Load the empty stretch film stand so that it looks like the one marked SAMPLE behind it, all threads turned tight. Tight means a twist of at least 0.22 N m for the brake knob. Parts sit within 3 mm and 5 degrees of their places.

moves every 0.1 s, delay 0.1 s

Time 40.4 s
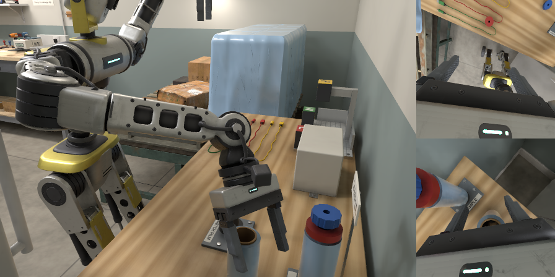C522 R523599345526587458415500447079e439534363 L496511522500600500481500402110e454480576

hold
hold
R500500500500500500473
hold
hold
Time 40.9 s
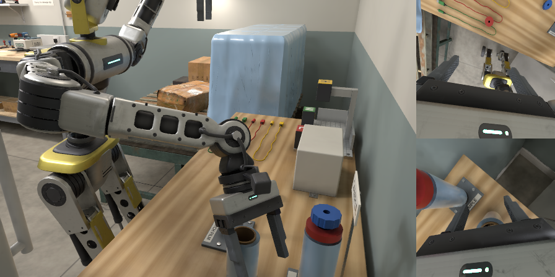C522 R523599345526587458415500447051e439534363 L496511522500600500481500402110e454480576

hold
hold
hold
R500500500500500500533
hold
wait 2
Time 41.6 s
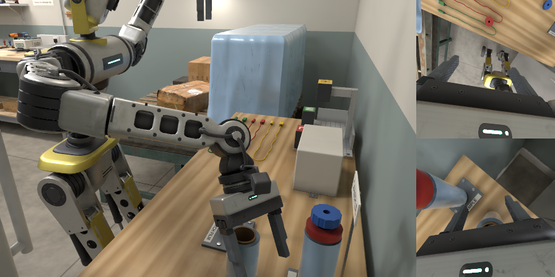C522 R523599345526587458415500447085e439534363 L496511522500600500481500402110e454480576

R498500503
R494500509
R490500515
R488501519
R488501519501500501500
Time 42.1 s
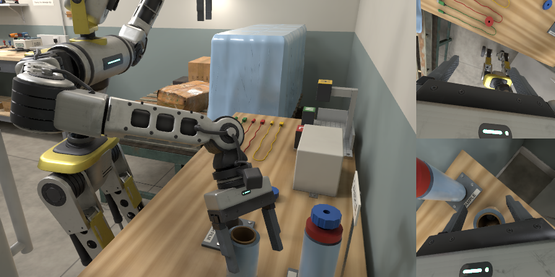C522 R519600351527587458415500447085e436534361 L496510522500600500481500402110e454480576

R490500516
R493500510
R497500505
R500500501500499500500
hold
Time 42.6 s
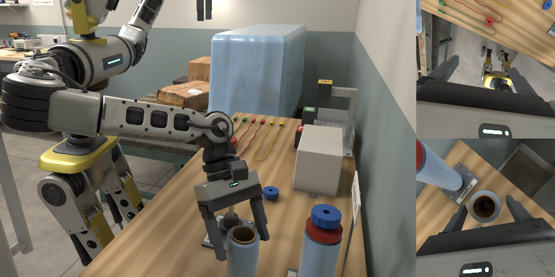C522 R516600355526587459416500446085e434534361 L496511522500600500481500402110e454480576

R500500500500500500467
hold
hold
hold
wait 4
R500490501
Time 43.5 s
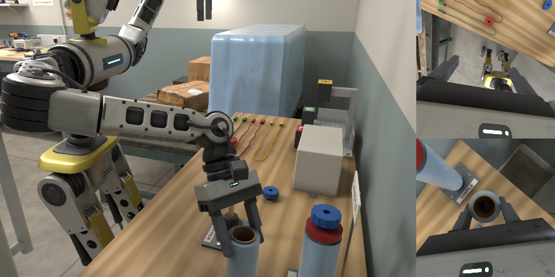C522 R516600355526587459416500447057e434534361 L496511522500600500481500402110e454480576

R500477501
R500459502
R500447504
R500439508500499500500e496479501
R499437513e501476504
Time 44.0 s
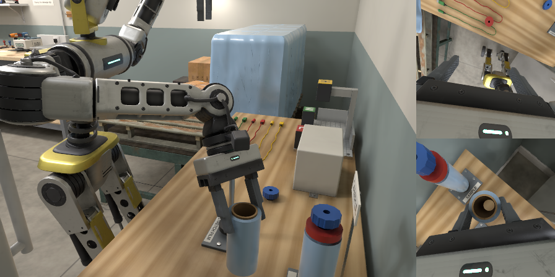C522 R516581357526587459416500446057e432527360 L496510522500600500481500402110e454480576

R499439521e503476506
R499443529500499500500
R499452538
R498463545500499500500
R498480550500499500500
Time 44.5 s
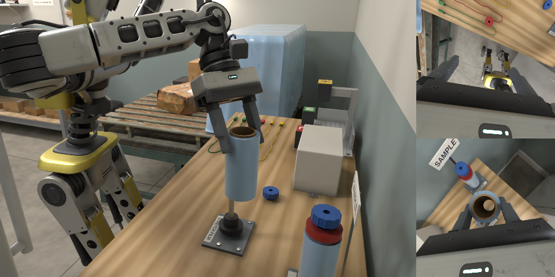C522 R515552372527587460417500445057e436515365 L496510522500600500481500402110e454480576

R498493549500499500500e517488513
R499502539e514491511
R499503526
R499503513
hold
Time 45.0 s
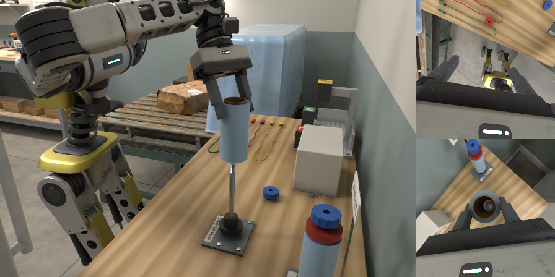C522 R513549392528587460417500444057e442512370 L496511522500600500481500402110e454480576

hold
hold
R500506499
R499515499
R499529499
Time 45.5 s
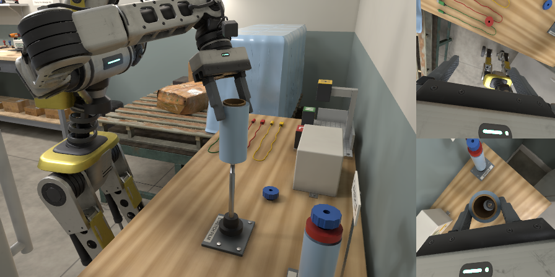C522 R513552392527587460417500444057e442513369 L496511522500600500481500402110e454480576

R500539499
R500547500
R500550500e503517497
R500549500
R500544501
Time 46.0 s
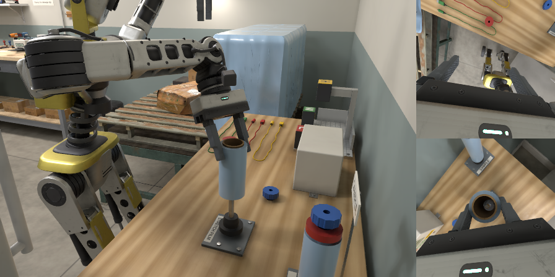C522 R513577392527587460417500444057e444522367 L496511522500600500481500402110e454480576

R499536501
R499527501
R500518500
R500512500
R500507500
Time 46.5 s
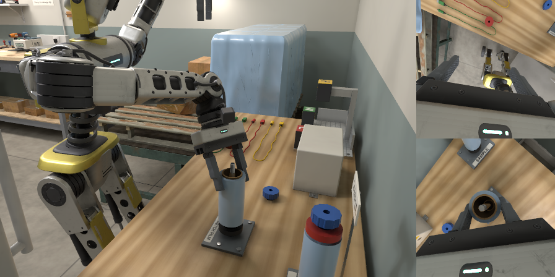C522 R513590392527587460417500444057e445528367 L496511522500600500481500402110e454480576

R500504500499500500525
hold
R500500500500500500500
hold
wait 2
R499490500
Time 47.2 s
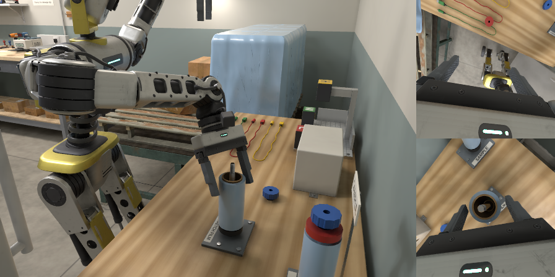C522 R513591392528587459417500444082e445529367 L496511522500600500481500402110e454480576

R499478500
R500463500e495482500
R501455502500499500500
R500458509500497500500
R500469518500494500500
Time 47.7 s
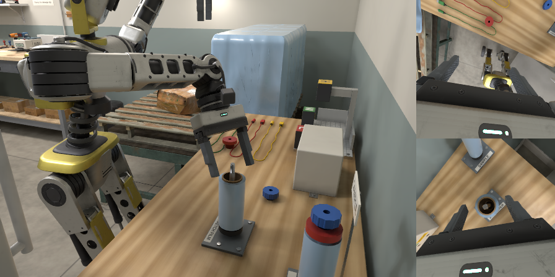C522 R513575393528587460418500443082e443521368 L496511522500600500481500402110e454480576

R501485534499489499500
R502499549499484499500
R501508559499481499500e522496517
R501510563499480499500e525496521
R501510564499479499500e528498526
